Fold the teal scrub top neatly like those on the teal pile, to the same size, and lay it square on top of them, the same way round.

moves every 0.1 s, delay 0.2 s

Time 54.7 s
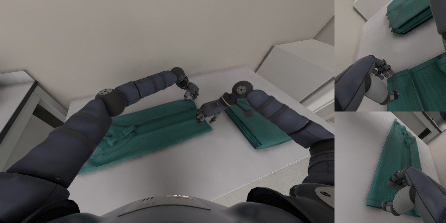C552 R554628330499600500401500485041t515519624i521575626m504574626r488575622l473577609e625586276 L538628373500600500412500452041t515481624i521426625m504425625r487425622l473423609e455572313 E497552

R499514501 L499514500
R499513500 L499513500
R499510500 L498511500
R500507500 L499507500
R500504500 L499504499
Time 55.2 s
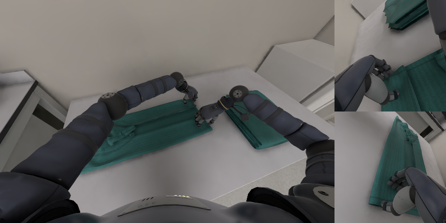C552 R554635331499600500401499485041t515519624i521575626m504574626r488575622l473577609e624589275 L537635373500600500413500452041t515481624i521426625m504425625r487425622l473423609e456576312 E497552

hold
L500503500500500500500
Li500499501m500500501
Rt500504500i500494500m500495500r500496500l500495500 Lt500496501i500503501m500503501r500504500l500505500
R499502500t500505500r500495500l500494500 L498502499t500495500i500504500m500504500r500505500l500506500
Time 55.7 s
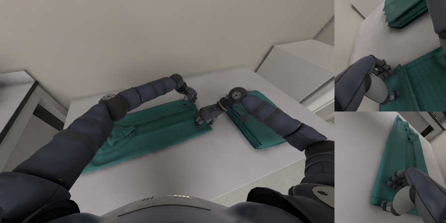C551 R554636331500600500401500485041t515519624i521575626m504574625r488575622l473577609e624589276 L538635373500600500413500452040t515481624i521427625m504426625r487425622l473423609e456576312 E497552

R497502500i500493500m500495500r500495500l500494500 L497503499i500506500m500505500r500505500l500506500
R497502500t500505500i500493500m500495500r500495500l500495500 L496503499t500495500i500506500m500505500r500505500l500505500
R497502500t500505500i500493500m500495500r500495500l500495500 L497502498t500496500i500505500m500505500r500505500l500505500e495497501
R497502500t500505500i500492499m500495500r500495500l500495500 L497503498t500496500i500506500m500505500r500505500l500505500
R497502499t500505500i500492499m500495500r500495500l500495500 L496503499t500495500i500506500m500505500r500505500l500505500
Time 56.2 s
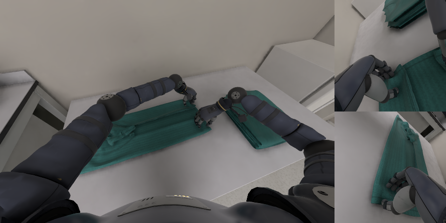C551 R552635331500600500401500485028t515524625i521566626m504567625r488567622l473569609e623589276 L537635372501600501413501452027t515475624i521433626m504432625r487433622l472432609e454576312 E497552

R497502499t500506500i500493500m500495500r500495500l500496500 L496503499i500506500m500505500r500505500l500505500
R496503499t500506500i500495500m500495500r500495500l500496500 L496503498t500495500i500507500m500505500r500505500l500504500
R496502500t500506500i500494500m500494500r500495500l500496500 L496503498t500495500i500507500m500505500r500505500l500504500
R497502500t500507500i500493500m500494500r500495500l500496500 L496503499t500495500i500507499m500505500r500505500l500504500
R497503500t501508499i500493499m500494499r500495500l500496500 L496503499t500494500i500508499m500505500r500505500l500504500
